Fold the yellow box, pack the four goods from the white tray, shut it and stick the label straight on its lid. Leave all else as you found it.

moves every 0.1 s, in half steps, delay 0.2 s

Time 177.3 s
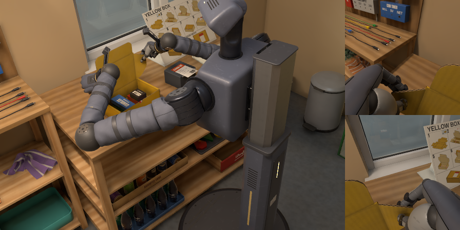C537 R451719645433575501500499600000t511543622i524552626m507557625r490540557l478540552e551720642 L403719595495575566600501506000t510457622i524447625m507444626r490457556l478458551e421700486

R493514463503522530500m500494497r499501499 L535514507530478504500t506484494m501508496
R495518464504520530500i498484494m500496499r500502499 L535518507531482506500
R501524465506516531500e506536469 L535524501531486508500
R507532465506514531500t501516494i497485494m499497499r500501500e516534471 L538532498529490508500t500483493i497514494m500507497
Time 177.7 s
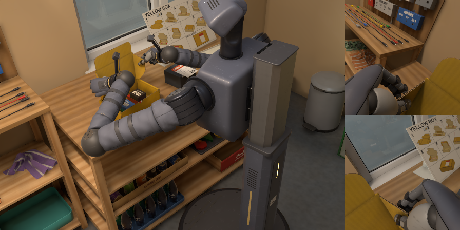C537 R450719638420558515518499598000t516540624i522555627m506552623r490542556l478542551e549728635 L410720596480558579597501524000t517461624i523445626m506448624r490457556l478458551e424709488

R512534464509512529500e519538466 L539538494527494507500
R513540466507510527500t498515494i493483494e524546455 L536544491527496507500t499484494i497513494e540562482
R514544471507510522500e524552446 L532548490523498506500e549570478
R516548477506512516500e526548441 L527552493517500505500e552564476
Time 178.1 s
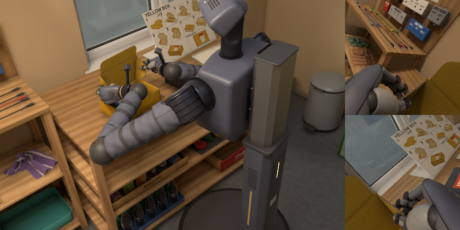C537 R453723633412537530532499595000t519540624i526556627m506554625r490543556l478542551e552736628 L415723593467538586593501536000t518460624i524445626m507446625r490457556l478458551e429718487

R514550485507508514500e530540448 L520554493514500504500e548552475
R511548488505504512500e531526467 L515550491512502503500t500485494i498513495m498511494e544542474
R506532491e519512484 L511534497
R499516498500498500500 L504516501500502500500
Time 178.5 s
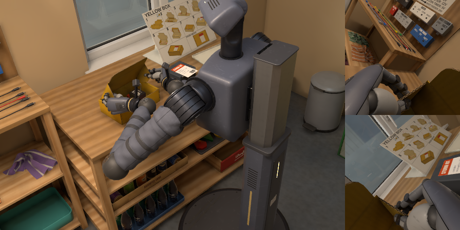C537 R458731629411522540541500591000t516540624i524554627m506554625r490543556l478542551e558746617 L420731589461522590592500539000t517460624i523446625m508445626r490457556l478458551e439731481

Rt500516494i496485494
Lm499509496
L499500502500500500500
hold
